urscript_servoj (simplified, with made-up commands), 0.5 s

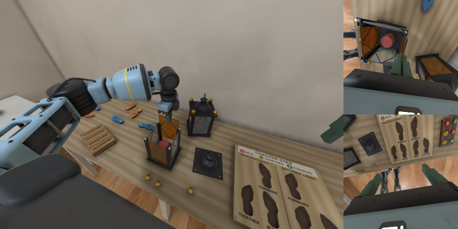R joints -3 141 39 105 134 -81 40, 438 -268 405, 0 0 -100, 0 -100 0, 110. L joints 110 37 -85 90 88 -94 -39, 545 207 210, 0 1 -100, 100 -3 0, 3. Torso joints 443. Base. Head 23 40. Camera 171 33 593, 70 30 -65, 39 -92 0
right: servoj([-0.0523, 2.4551, 0.6819, 1.8328, 2.3336, -1.4167, 0.6992])
right: rq_move(0)
left: servoj([1.9209, 0.6518, -1.4756, 1.5724, 1.5328, -1.6481, -0.6830])
left: rq_move(247)
set_torso([0.443])
set_base([0.000, 0.000, 0.0000])
set_head([0.4001, 0.7045])

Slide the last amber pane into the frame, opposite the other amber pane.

right: servoj([-0.0468, 2.4538, 0.6833, 1.8325, 2.3348, -1.4204, 0.6992])
left: servoj([1.8425, 0.6514, -1.5323, 1.5662, 1.4688, -1.5415, -0.6862])
left: rq_move(254)
set_torso([0.442])
